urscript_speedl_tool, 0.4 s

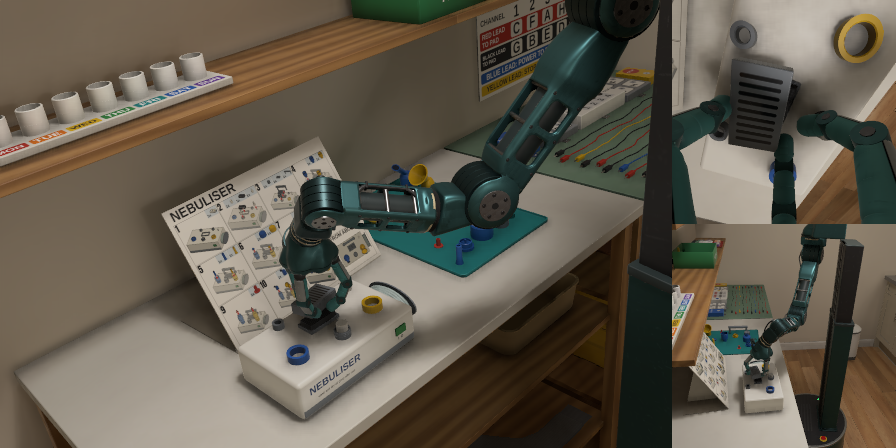R -123 704 1032, 0 100 2, 58 1 -81, 42, tips 0 -58 152, 19 11 148, -7 4 152. Base. Camera 827, -6 47 88, 99 13 0

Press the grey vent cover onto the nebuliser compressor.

speedl(in_tool([-0.015, 0.017, 0.002, 0.03, 0.03, 0.28]), a=5)
rq_move(207)
set_thumb([0.000, 0.000, 0.000])
set_index([0.000, 0.000, 0.000])
set_middle([0.000, 0.000, 0.000])
set_base([0.000, 0.000, 0.000])
